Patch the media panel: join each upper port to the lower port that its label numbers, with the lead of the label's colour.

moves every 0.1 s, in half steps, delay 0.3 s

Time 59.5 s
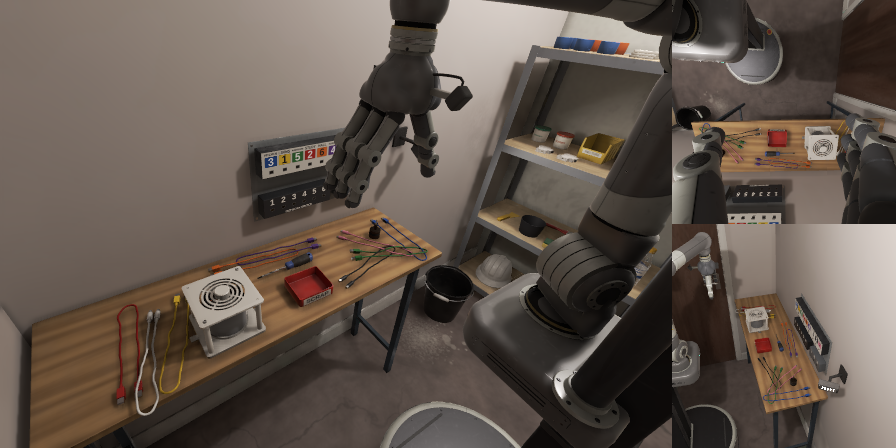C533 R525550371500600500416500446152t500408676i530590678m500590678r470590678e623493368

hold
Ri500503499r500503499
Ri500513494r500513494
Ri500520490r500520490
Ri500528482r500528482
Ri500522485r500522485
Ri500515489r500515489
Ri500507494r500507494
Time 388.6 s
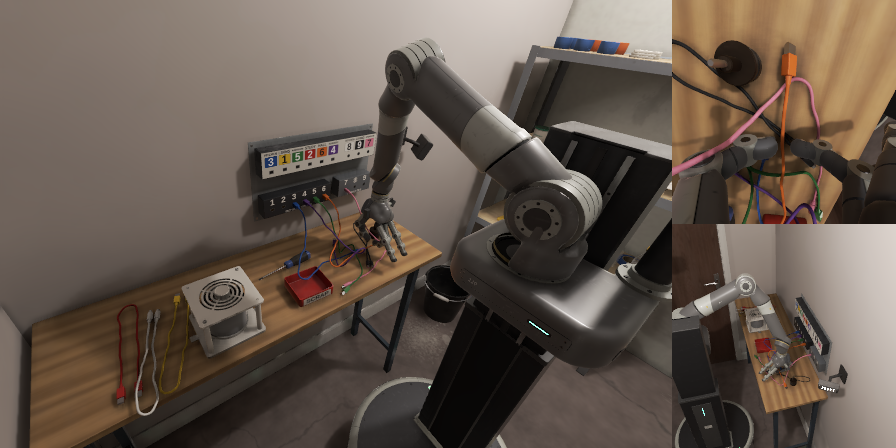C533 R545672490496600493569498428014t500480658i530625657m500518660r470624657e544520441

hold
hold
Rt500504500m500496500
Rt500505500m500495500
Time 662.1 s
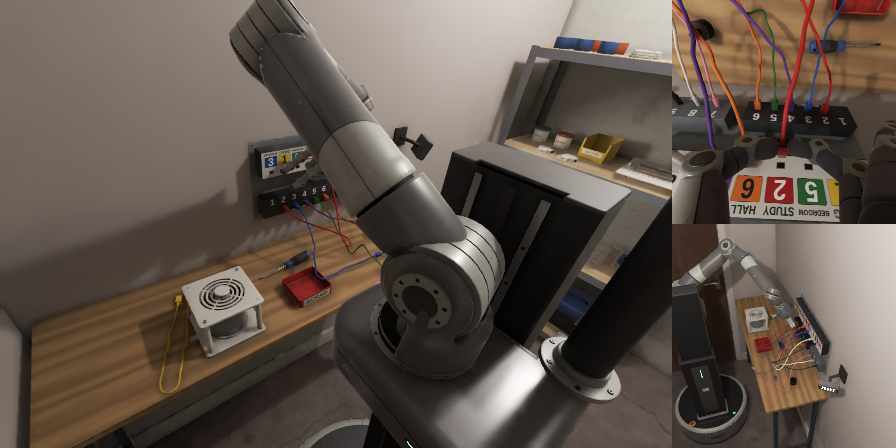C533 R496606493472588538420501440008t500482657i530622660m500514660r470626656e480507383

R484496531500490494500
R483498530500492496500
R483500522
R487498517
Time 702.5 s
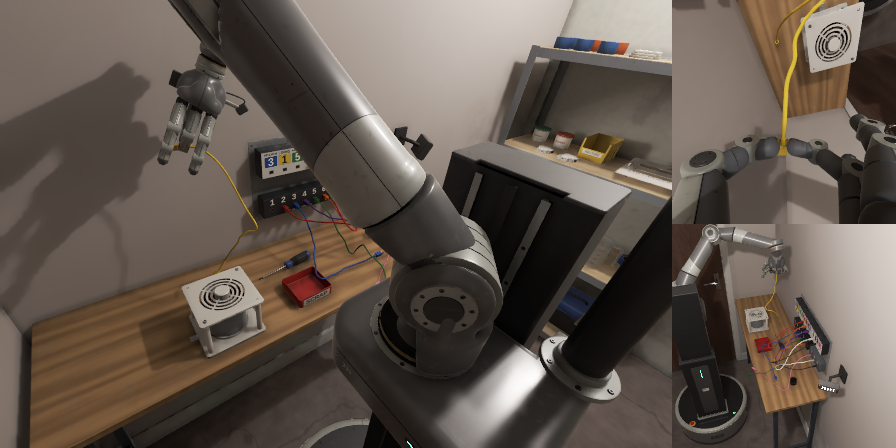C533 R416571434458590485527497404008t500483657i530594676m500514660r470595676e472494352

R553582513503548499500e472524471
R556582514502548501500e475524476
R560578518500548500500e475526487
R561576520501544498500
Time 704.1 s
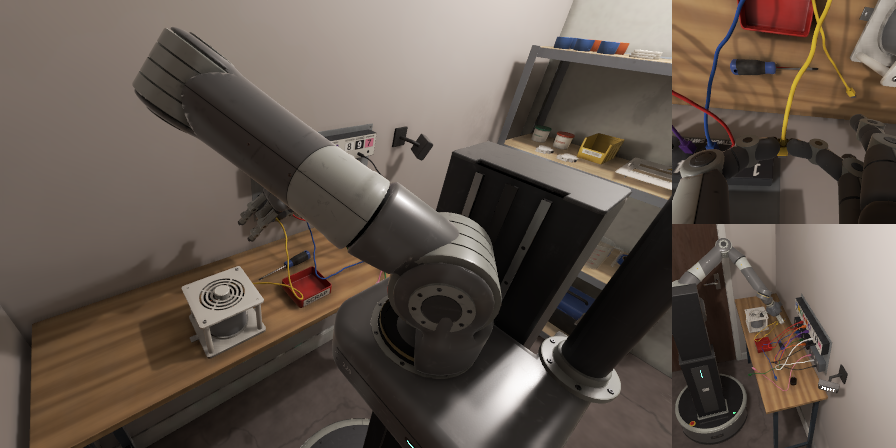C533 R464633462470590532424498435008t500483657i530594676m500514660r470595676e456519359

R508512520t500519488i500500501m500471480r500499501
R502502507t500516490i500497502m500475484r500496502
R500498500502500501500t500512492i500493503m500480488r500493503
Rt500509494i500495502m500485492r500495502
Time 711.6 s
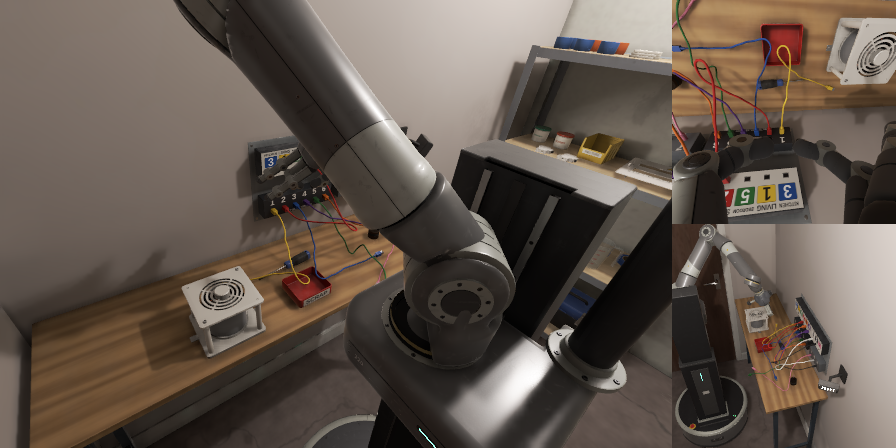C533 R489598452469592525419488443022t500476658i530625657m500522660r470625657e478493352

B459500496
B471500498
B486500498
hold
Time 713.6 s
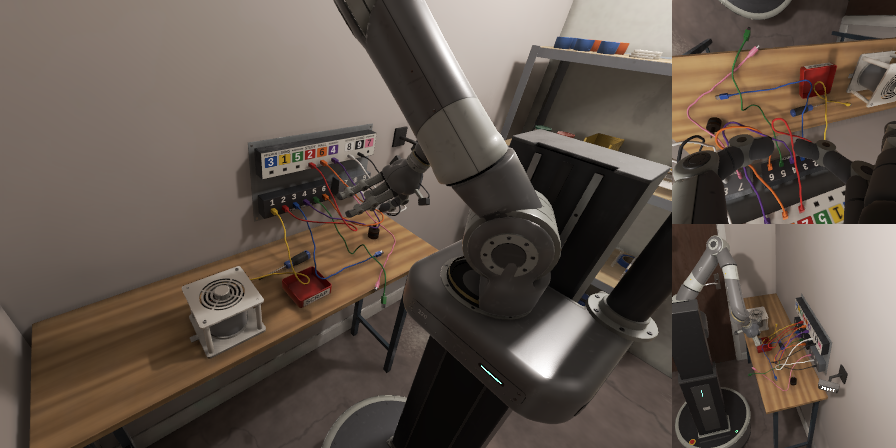C533 R539616452456588517420469448022t500476658i530625657m500522660r470625657e514491389

R542572484496502505500e525564584
R542572486494502504500
R541574487495500502500
R542572486497500503500
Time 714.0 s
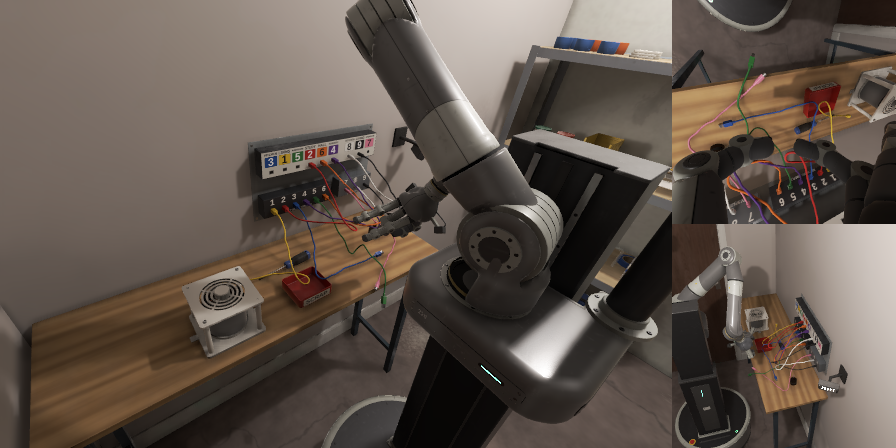C533 R550632445451586513422463450022t500476658i530625657m500522660r470625657e520501410

R542572486496502505500
R541574487496502505500
R535574487497502503500e541578549
R519572490497502501500e527572536
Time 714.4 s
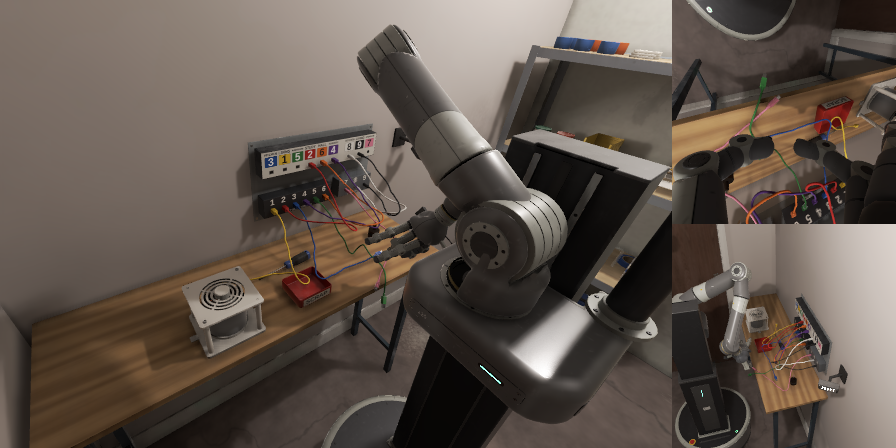C533 R559648442448585510423458452022t500476658i530625657m500522660r470625657e529517427

R500570494499500502500e518564526
R485564501e501552515
R473556503
R469548503
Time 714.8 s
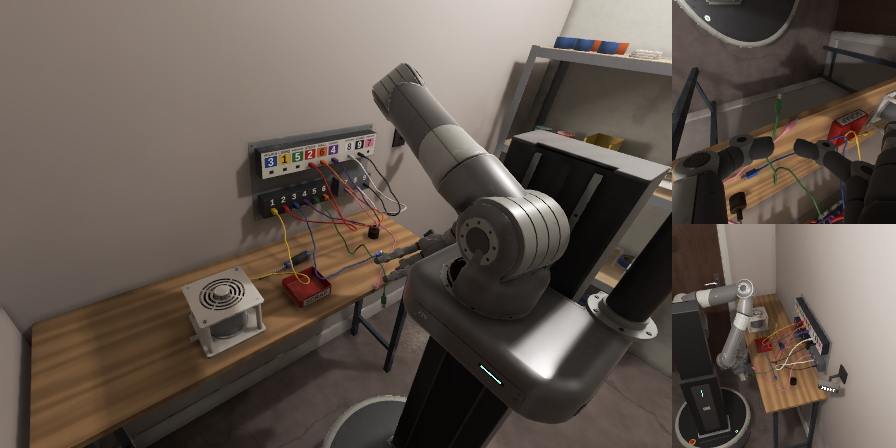C533 R566665439445583508424454454022t500476658i530625657m500522660r470625657e538534439

R473538503
R485522501
hold
hold
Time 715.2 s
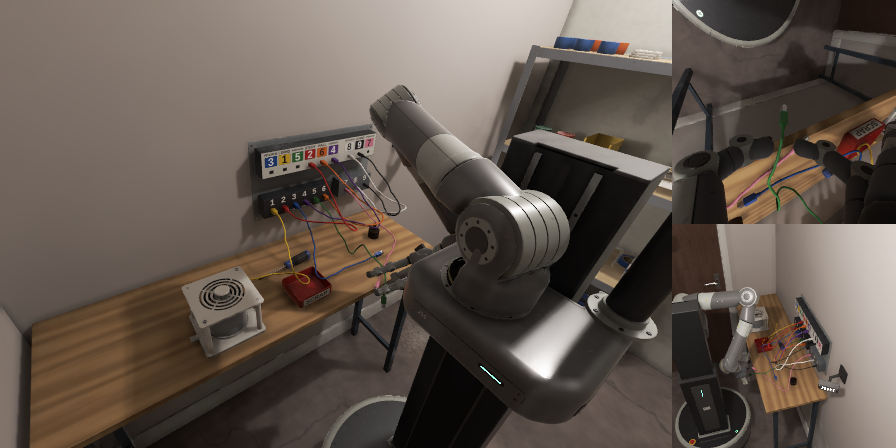C533 R561678440444583508424454454022t500476658i530625657m500522660r470625657e538544441

hold
R492516499499502497500
R482532496497502497500
R477536498499502497500
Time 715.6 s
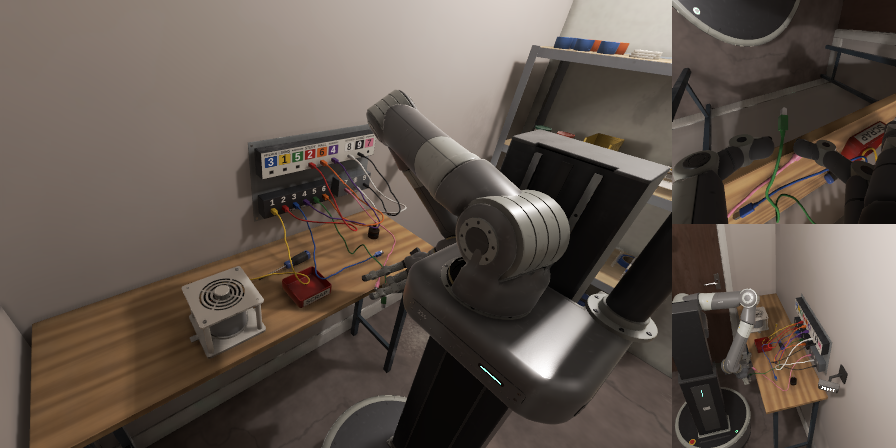C533 R559681440445583508424454454022t500476658i530625657m500522660r470625657e537546441

R480530503
R481524506
R484518509
R491508507
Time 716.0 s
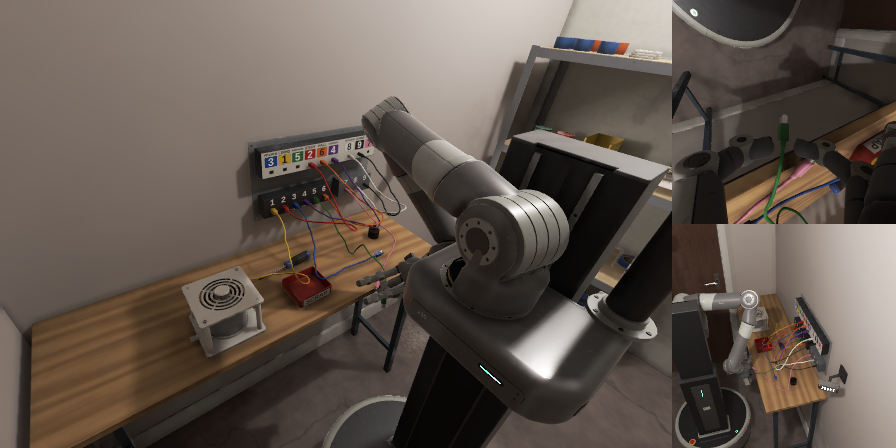C533 R555687439446584508423455456022t500476658i530625657m500522660r470625657e534549440

hold
R500500500
hold
hold
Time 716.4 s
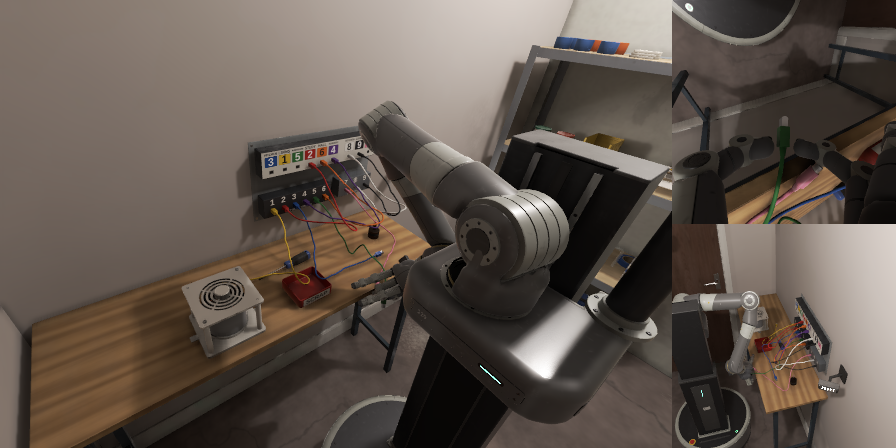C533 R552690441446584508423455456022t500476658i530625657m500522660r470625657e533552440

hold
Rt500506500m500495500
hold
Rm500495500
Rt500504500m500495500
Rm500495500
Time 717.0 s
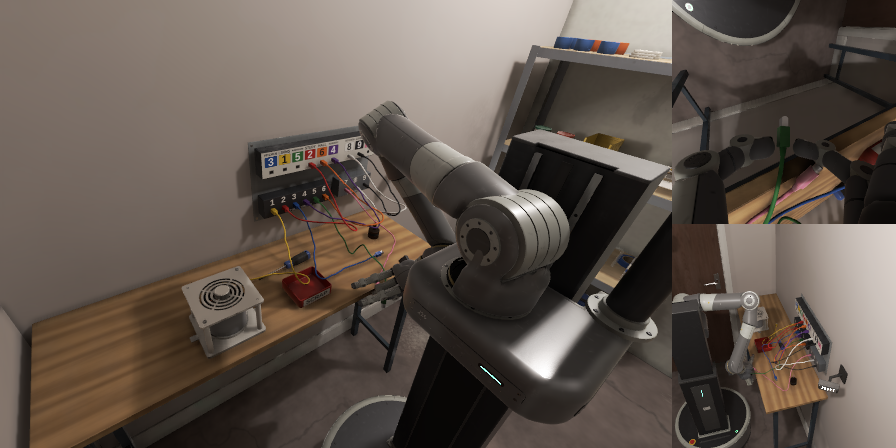C533 R552690441446584508423455456018t500478658i530625657m500520660r470625657e533552440

Rt500498500m500499500
Rt500505496i500497503m500489493r500498502
Rt500513491i500493506m500478485r500494505
Rt500519487i500493506m500472479r500490508
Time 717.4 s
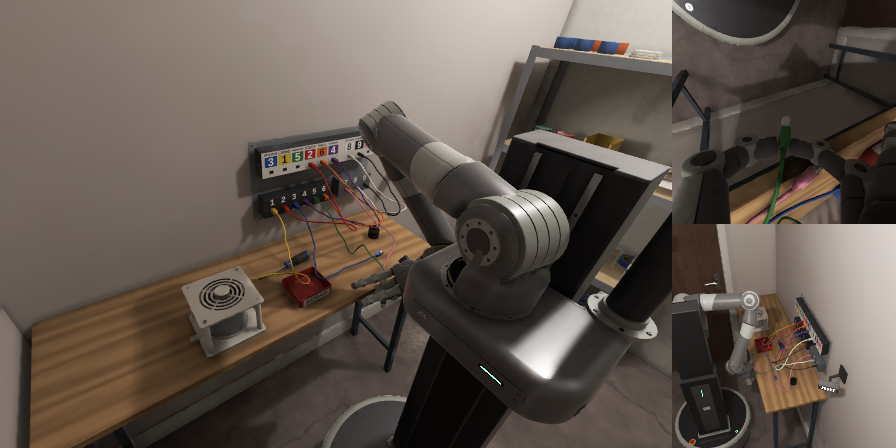C533 R553690441446584508423455456010t500482658i530625657m500515661r470625657e533552440

Rt500518489i500492506m500474482
Rt500519489i500492506m500472482r500492506
Ri500492506r500492506
Ri500492505r500492505
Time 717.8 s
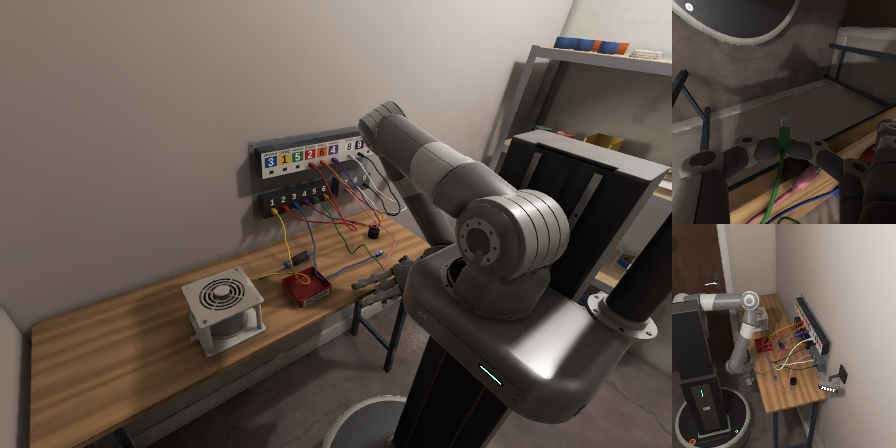C533 R552690441446584508423455456007t500483656i530619662m500513658r470618663e533552440

Ri500492505r500492505
Ri500492505m500472480r500492505
R507490498i500492505r500492505
R518472496498500499500
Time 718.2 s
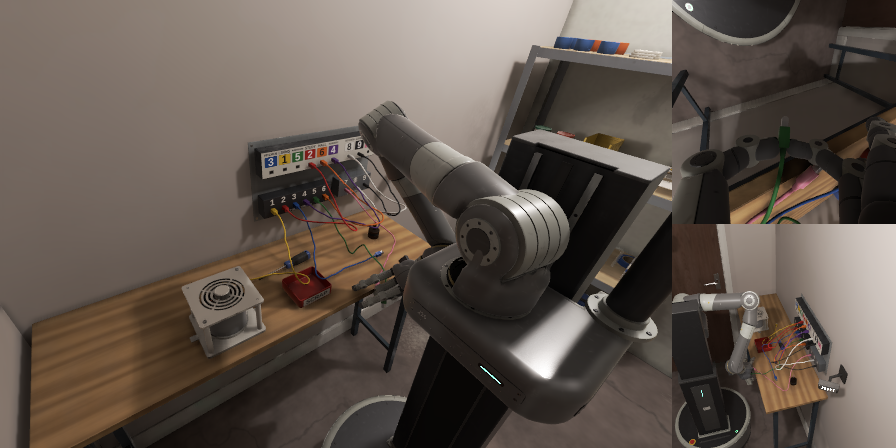C533 R553690441446584508423455456007t500483657i530609669m500513659r470608669e533552440

R521454495498502499500
R514442497497504501500e500452494
R490438498492508505500e496446488
R460440500486514510500e492438482
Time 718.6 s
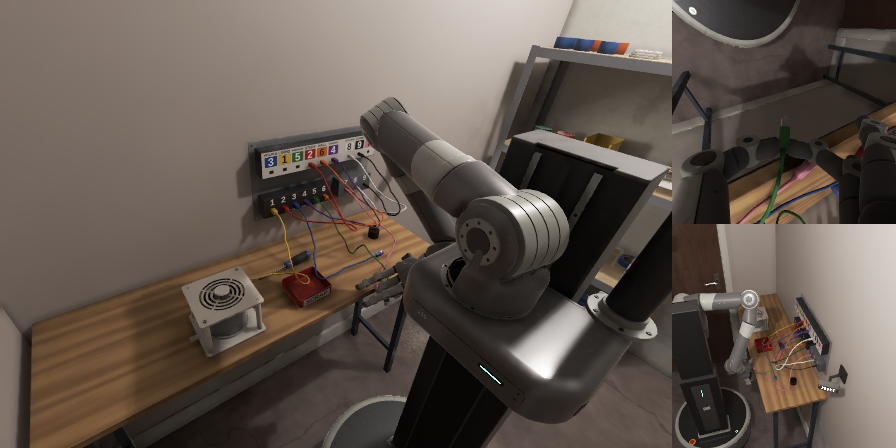C533 R555686441447584508422455456007t500483657i530601674m500513659r470600675e533549440

R434444499483518513500
R423446501483518513500
R422450503484518515500
R424450504486518516500
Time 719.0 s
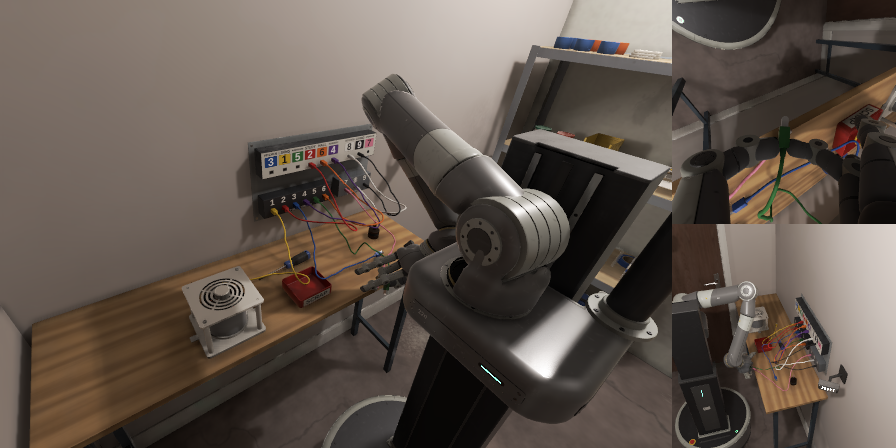C533 R550673440443582506421448466007t500483657i530600675m500513659r470599675e532537437

R425448506487520517500
R425446513489522517500
R429446525494526517500
R437446538501530515500
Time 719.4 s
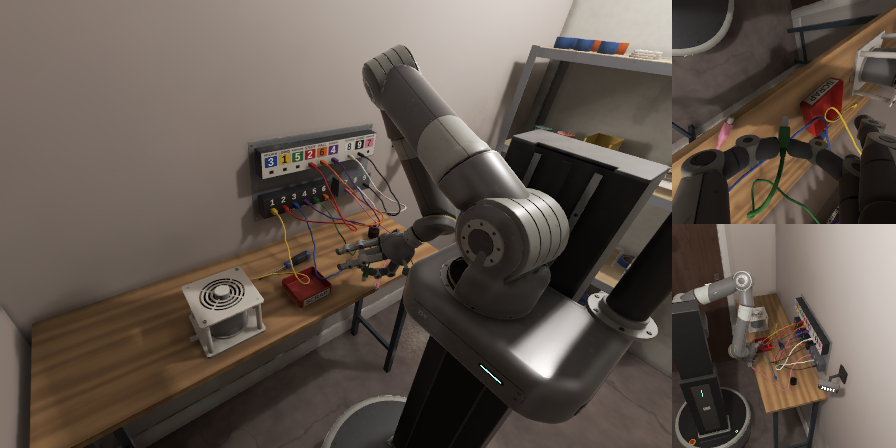C533 R533661441435576506424437485007t500483657i530600675m500513659r470599675e530523431

R443444545506532513500
R443444545508532514500e498454465
R442444547510532512500
R443444549512532509500
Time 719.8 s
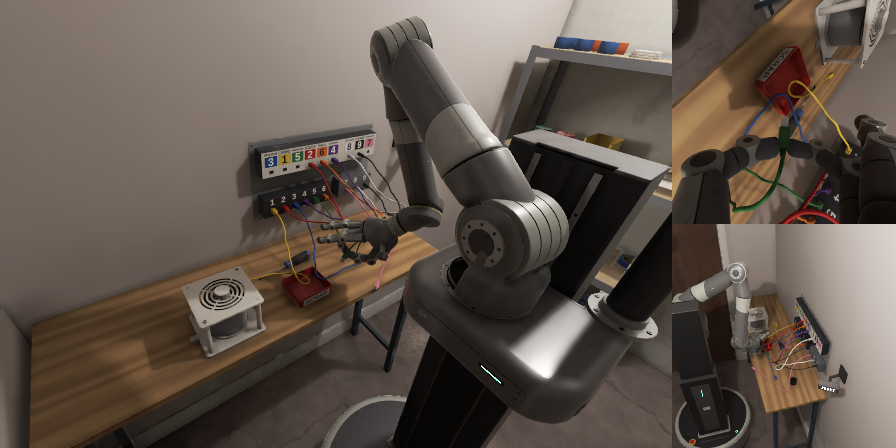C533 R517649448430569518431428503007t500483657i530600675m500513659r470599675e532511425

R443444549512532507500
R444446548514532507500
R445446546515534506500
R449446545515538506500
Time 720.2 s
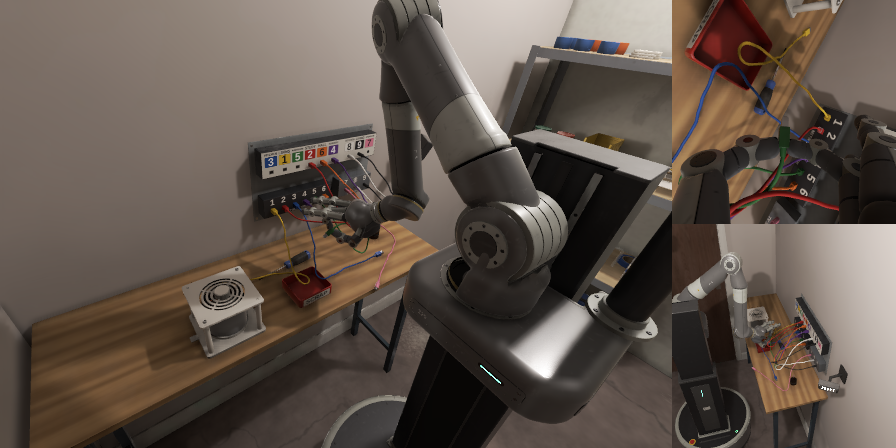C533 R504636459432561540438422514007t500483657i530600675m500513659r470599675e531500416

R459452536514540509500
R478462524512540513500
R492470516512540513500
R498476512512540515500
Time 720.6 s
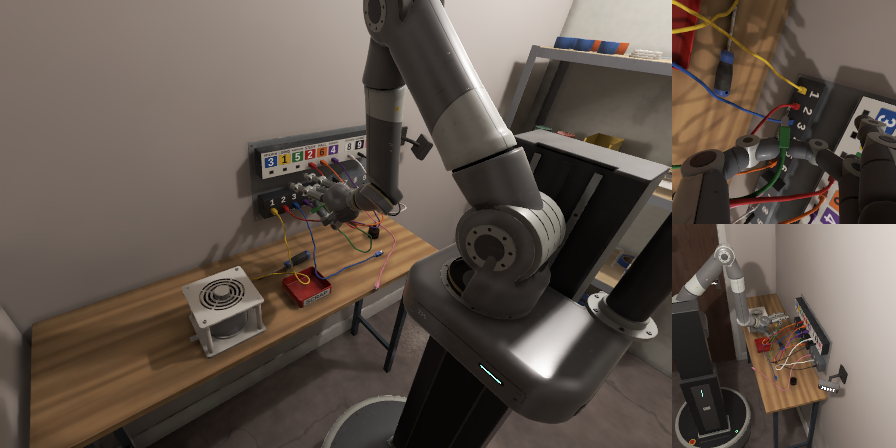C533 R493624470443553563448418522007t500483657i530600675m500513659r470599675e526492404

R498478510513540516500
R498478510516538514500
R498478510517538511500
R498478510517540511500
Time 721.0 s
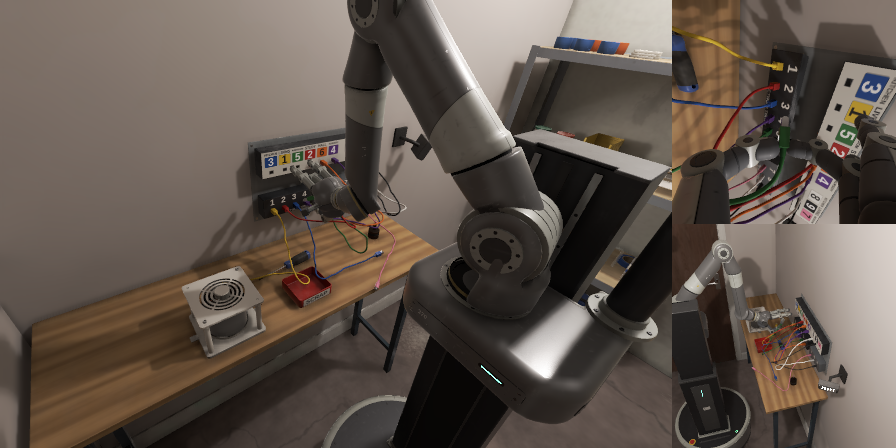C533 R491617474459542581465411529007t500483657i530600675m500513659r470599675e519491397

R498478510517540511500t500519487m500472481
R498478510518538509500
R498478510519538505500
R498476510519540505500
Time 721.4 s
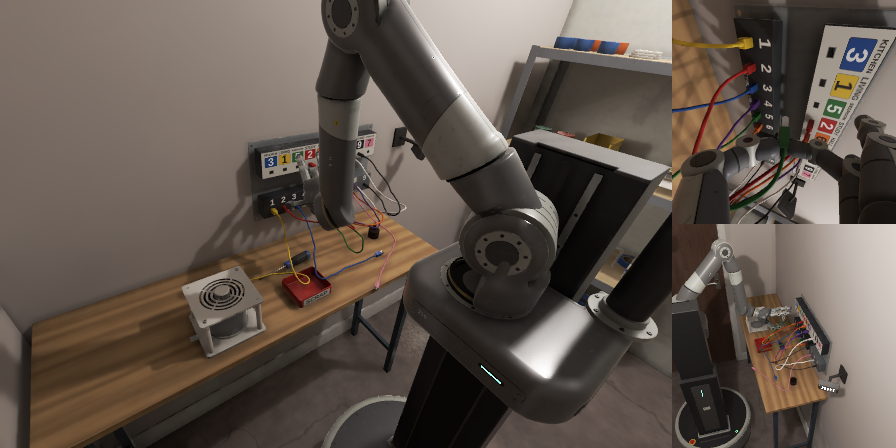C533 R491612476482529594483405526007t500483657i530600675m500513659r470599675e510495391

R498478510520540503500e459538483
R498478512521538501500e461542490
R494482517521536501500e460548494
R487490525519532501500e461556503
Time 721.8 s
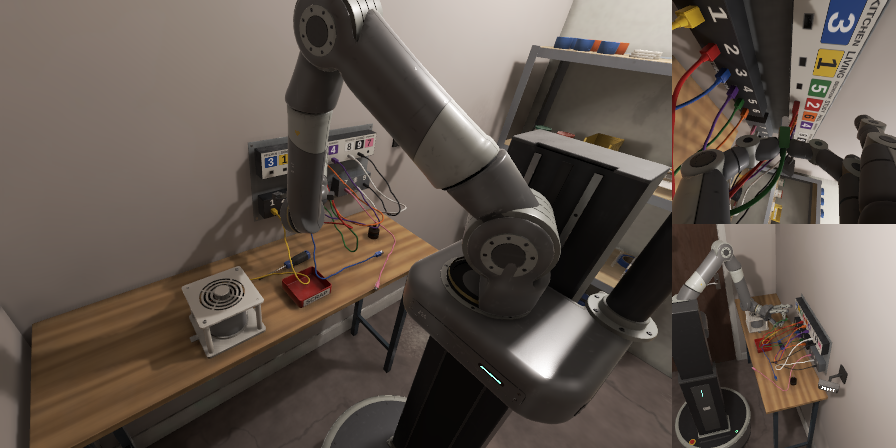C533 R492606478509515598495401516007t500483657i530600675m500513659r470599675e501500385

R479504528513524499500
R477516532
R484516526
R493506512
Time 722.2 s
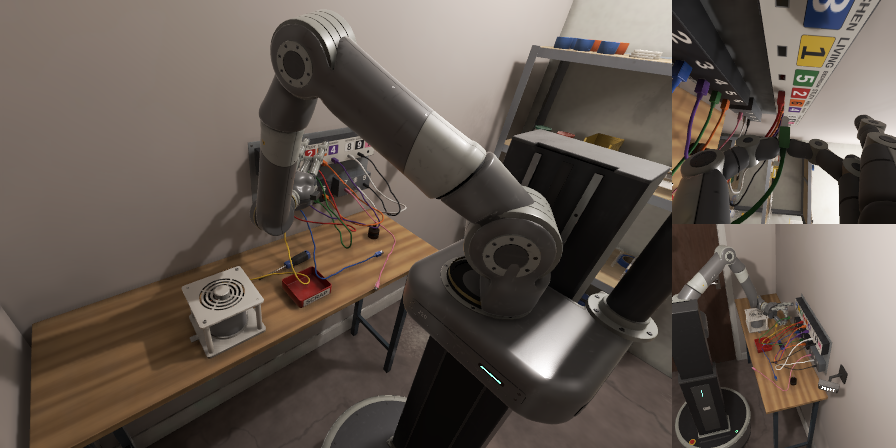C533 R490603482533502594498400503007t500483657i530600675m500513659r470599675e493510384

R497500501
hold
hold
Ri500513491r500513491
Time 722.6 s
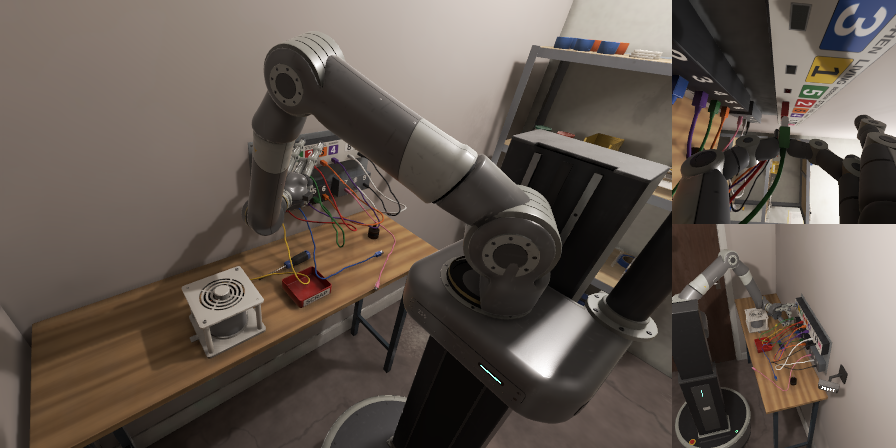C533 R487605487536501593498400501007t500483657i530600675m500513659r470599675e490517386

Ri500518488r500518488
Ri500518488r500518488
Ri500517487r500517487
hold
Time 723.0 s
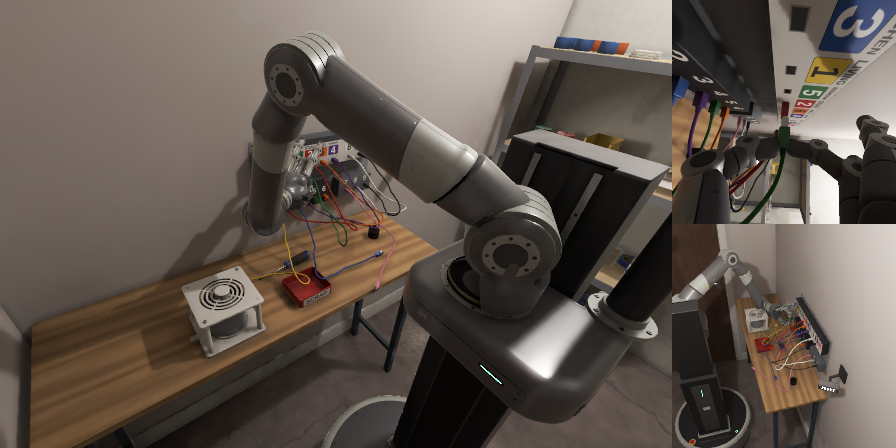C533 R487606487536501593498400501007t500483657i530605671m500513659r470605671e490517386

hold
Rr500503497
hold
hold
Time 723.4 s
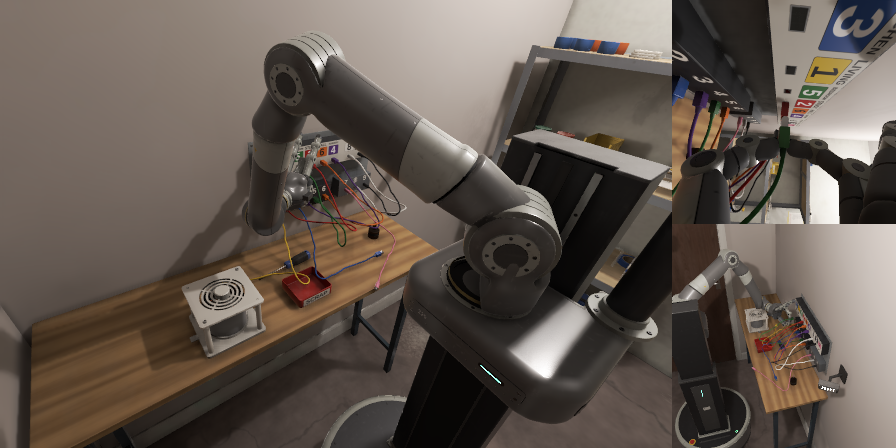C533 R487605487536501593498400501007t500483657i530625657m500513659r470624658e490517386

hold
hold
hold
hold
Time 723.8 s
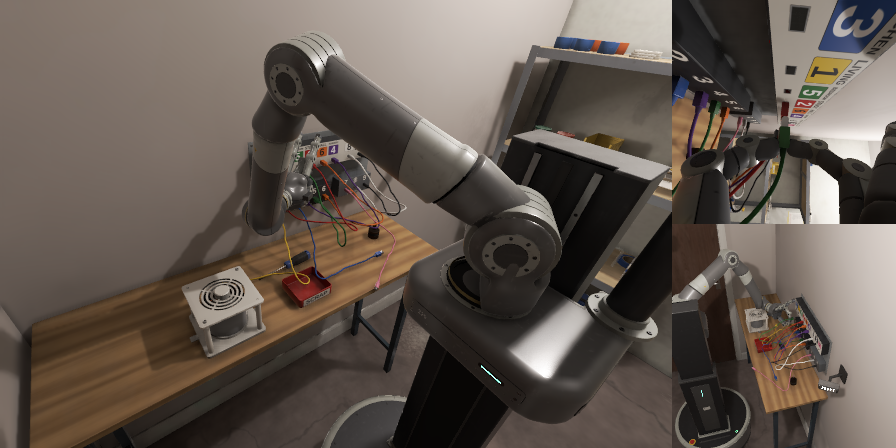C533 R487605487536501593498400501007t500483657i530626656m500513659r470626656e490517386

R499500504
R492500516503496497500
R485498529507492494500
R484500531504494495500
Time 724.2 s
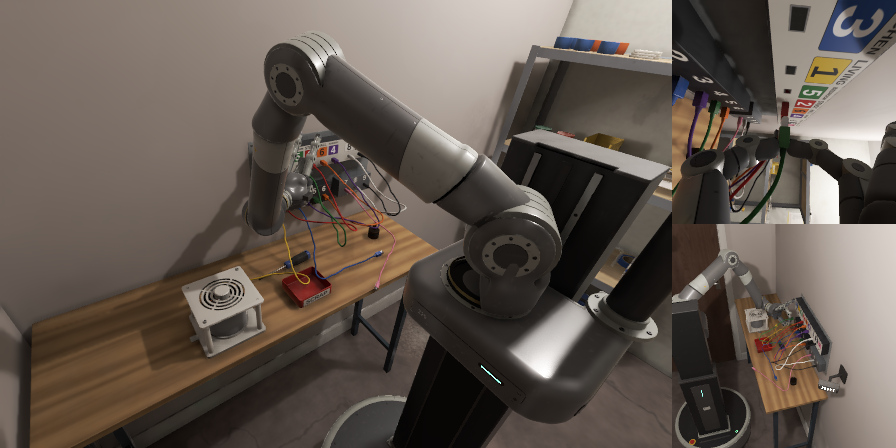C533 R487605487535501593498400501007t500483657i530626656m500513659r470626656e490517386

R485500524503496497500
R489498519e503508514
R488500515
R491500514
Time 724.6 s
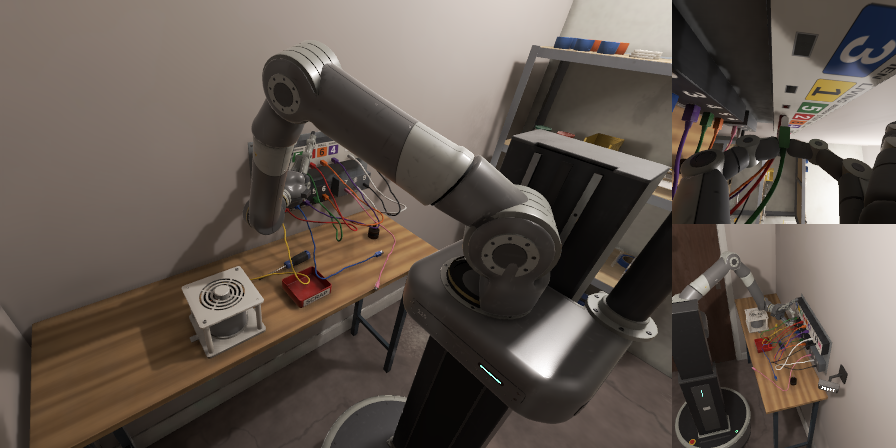C533 R484605492532497595495400498007t500483657i530626656m500513659r470626656e489521388

R492500510
hold
R496500505
hold
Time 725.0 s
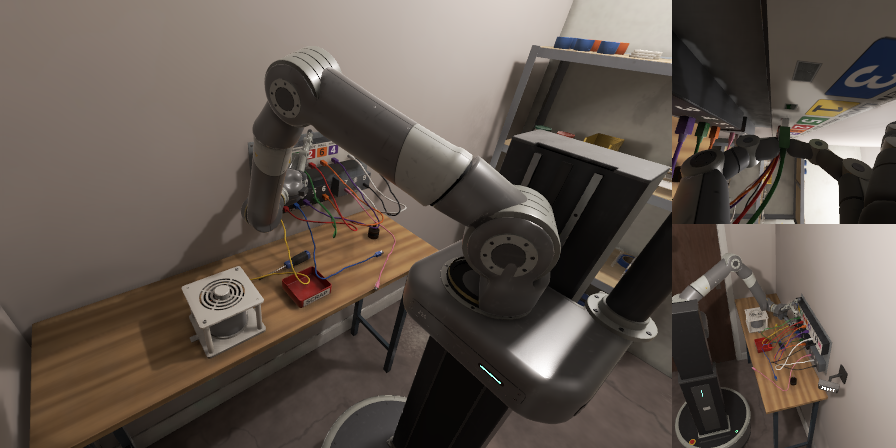C533 R482605496531496595494400497007t500483657i530626656m500513659r470626656e489523390

hold
R495500507501500498500
R495500513501500496500
R494500515504500495500
R494500515504500495500
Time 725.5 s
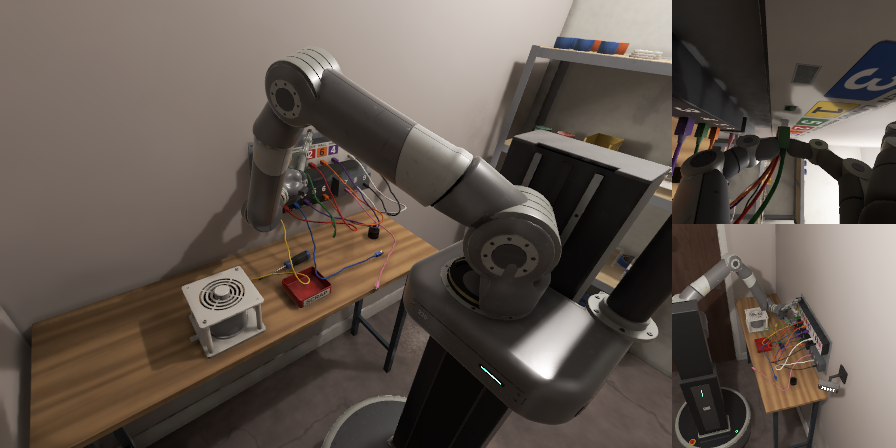C533 R482605496531496595494400497007t500483657i530626656m500513659r470626656e489523390

R491500518504500495500
R491498520504500495500
hold
hold
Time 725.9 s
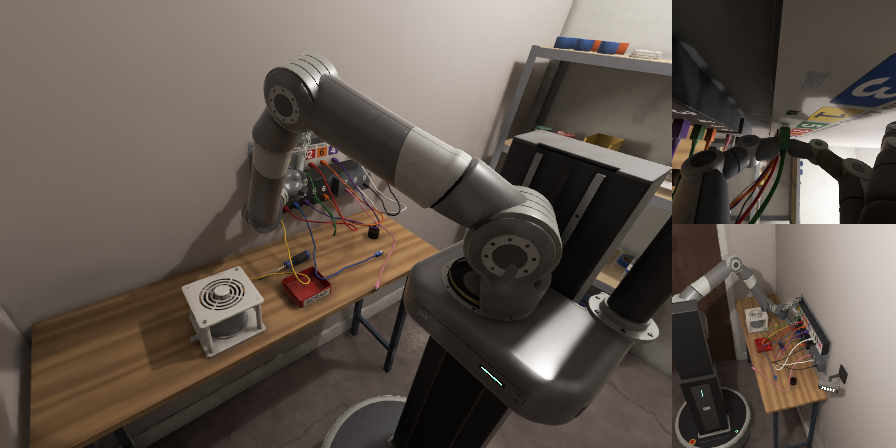C533 R481605497531493595491401495007t500483656i530626656m500513659r470626656e488525391

R494498515
hold
hold
R493498519
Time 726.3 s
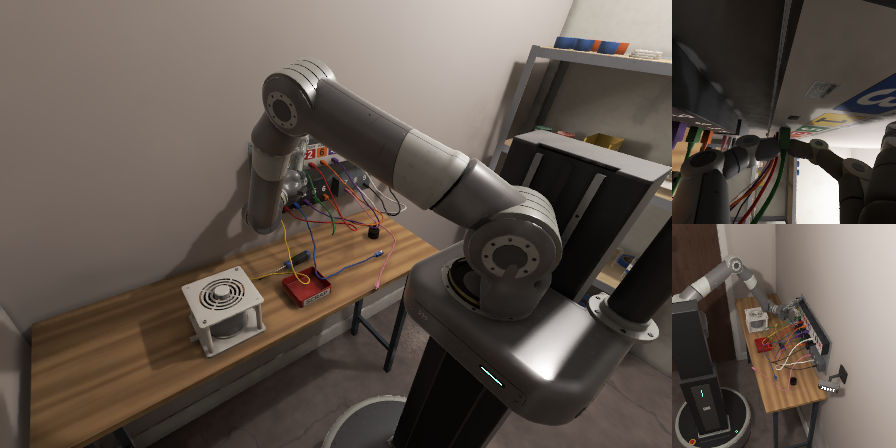C533 R480605498530491595489401494007t500484656i530626656m500514659r470626656e488527391

R490498522
hold
hold
hold
R494498511t500510495m500484492
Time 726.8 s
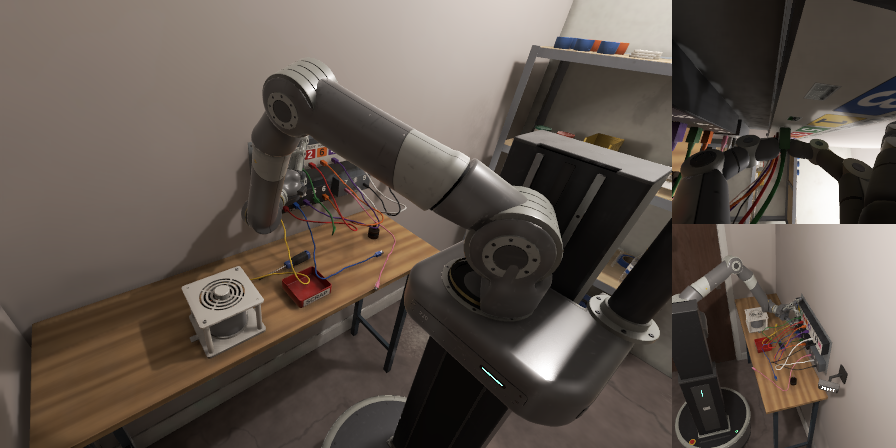C533 R480605498531491595489401494007t500484656i530626656m500514658r470626656e488527391

R497498503t500500501m500499500
R497498501t500498500m500501500
R497500501t500497499m500502500
R491500497t500496499m500503500
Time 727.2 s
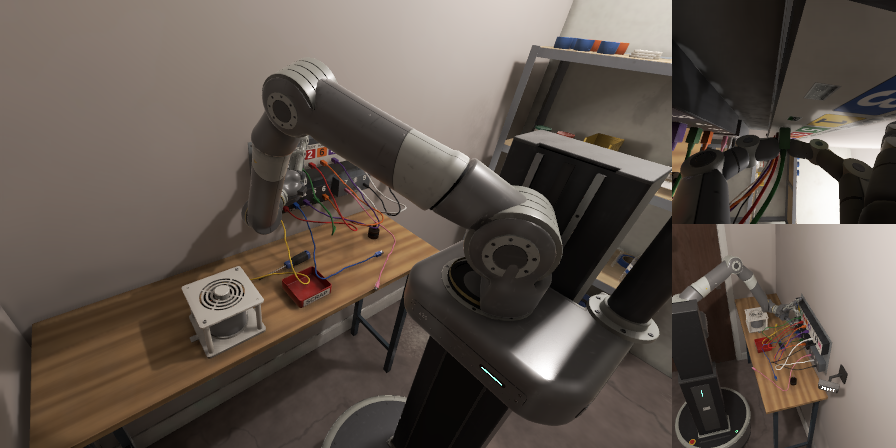C533 R480605498530491595489401494007t500483656i530626656m500514659r470626656e488527391

R486502486
R486502467m500502500
R494500453t500499501m500502501e495490479
R506494444i500499501m500502501r500499501e497480473
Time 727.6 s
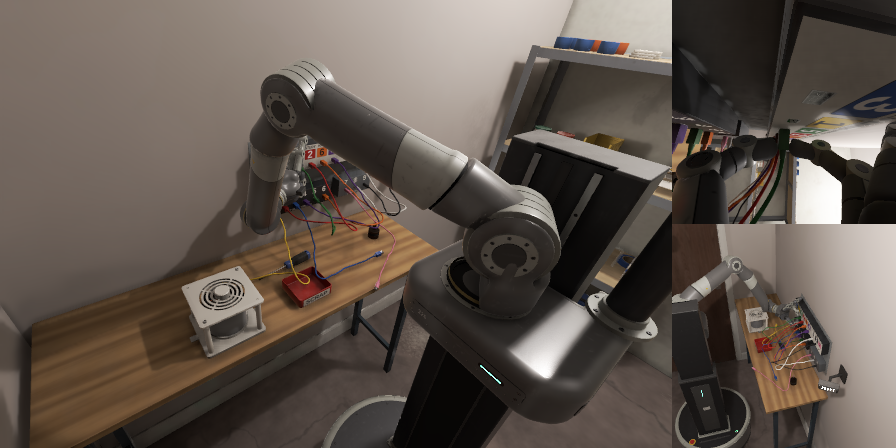C533 R479605497531490595489401494013t500480656i530626656m500516659r470626656e487527390

R513490441t500499502m500502501e495478466
R514490445e497478467
R512492455e497484473
R506496477
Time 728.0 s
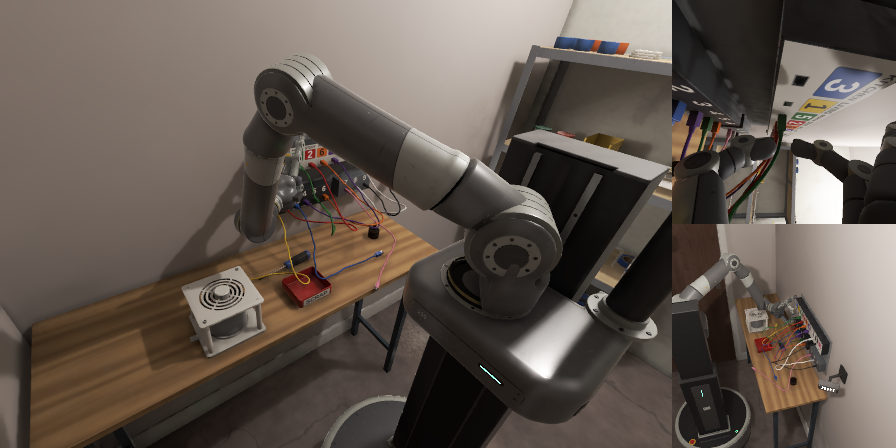C533 R478605487530491595489401494017t500478657i530626656m500519660r470626656e486525385

R502500494
hold
hold
R496498492498486499500t500499500m500502500
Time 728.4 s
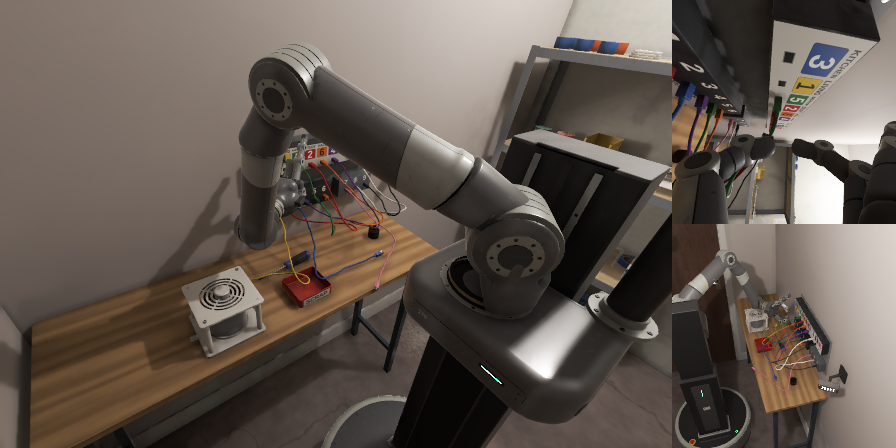C533 R480603479530490595489401494019t500477658i530625657m500519660r470625656e486521380

R492498486497470501500
R491498479495456502500e517462489
R485498477493446502500e522458493
R483498477492442499500e522464499
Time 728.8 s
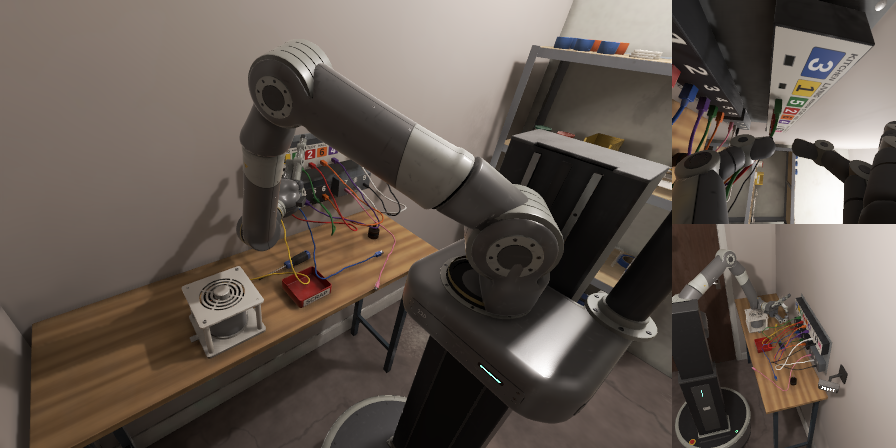C533 R479603478523491597489401494020t500477658i530625657m500520660r470625656e486520379

R484500475492440499500e521472508
R486500475492440499500e521480518
R484500475492440497500e521486529
R484498475494440498500e522492540
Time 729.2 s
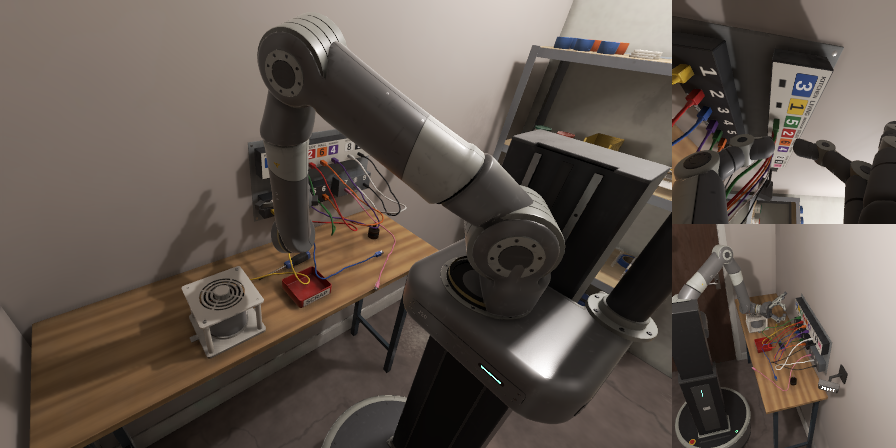C533 R475603473484496599492400495021t500477658i530625657m500521660r470625656e490512377

R484498475494438498500
R485500477493438495500
R485500477494440493500
R483498477496438494500
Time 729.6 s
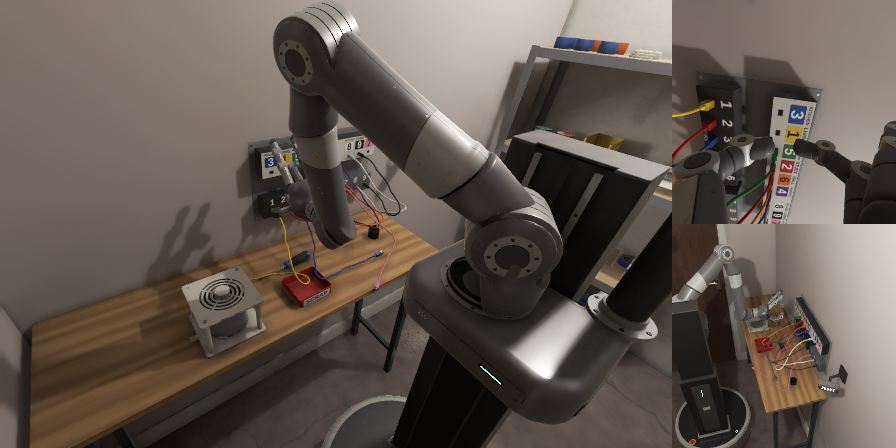C533 R471603467443502582492400496021t500477658i530625657m500521660r470625656e494508383

R483498477496438494500
R484502479492442488500
R484508479489448479500e489510496
R484516486483464464500e465506451
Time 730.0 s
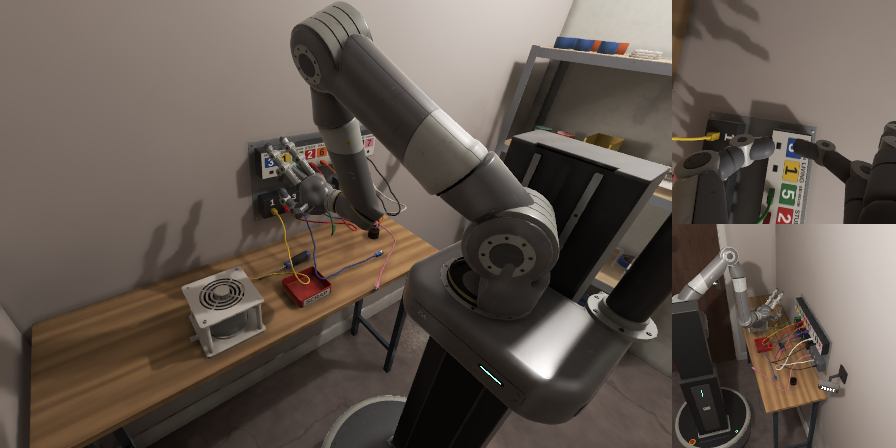C533 R466603461413508548489401497021t500477658i530625657m500521660r470625656e499509392

R484520492481480453500e454502417
R483522494484488445500
R484524496485492441500
R484524496490492441500
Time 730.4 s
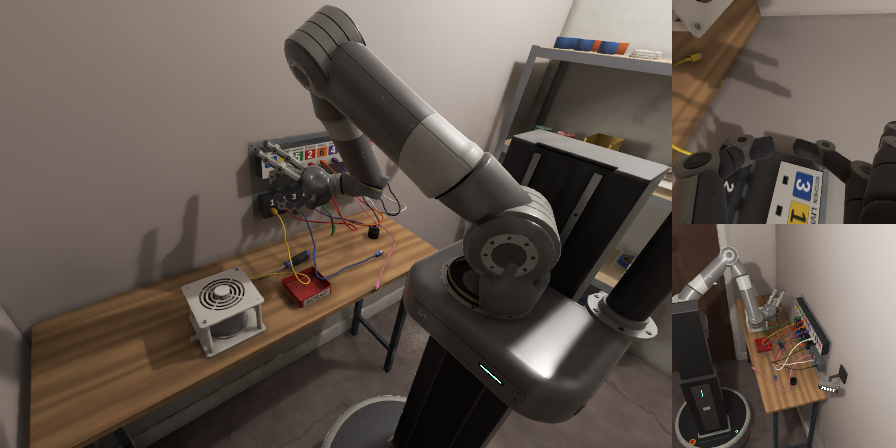C533 R462606456406531516469405502021t500477658i530625657m500521660r470625657e497510391

R484524496494492442500e458540423
R484522496498492442500e460550430
R485524494501492441500e463556437
R485526494504492442500e467562445
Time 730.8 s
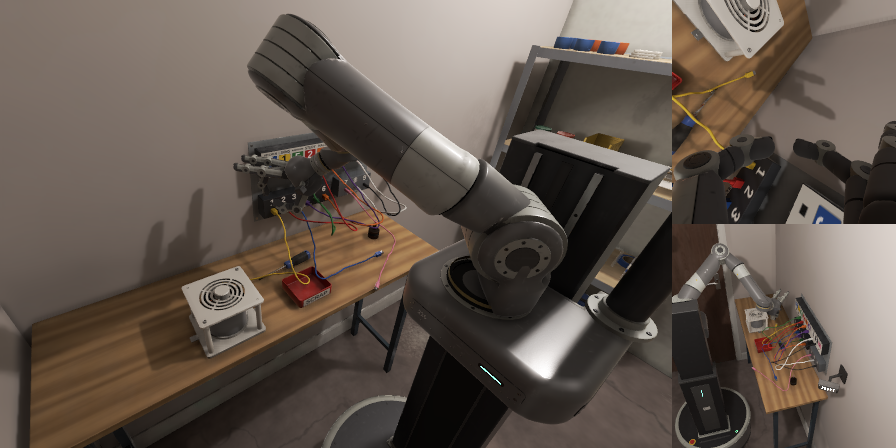C533 R460613455428569505432427507021t500477658i530625657m500521660r470625657e487514372

R485528494506492443500e470568453
R485526494511492442500e473574458
R485526494514490444500e476578461
R486528493516490444500e480584463
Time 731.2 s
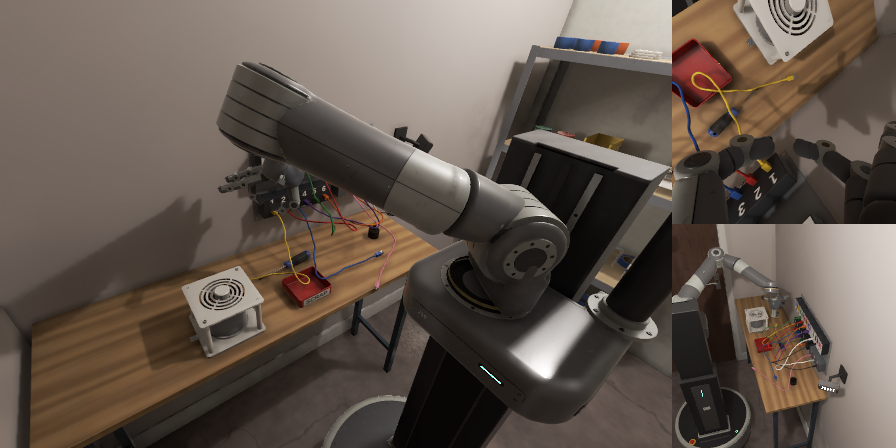C533 R458619454464593503407464502021t500477658i530625657m500521660r470625657e479525359

R488528493520490446500
R487528495524490447500
R485530494525490450500
R481540493518482456500
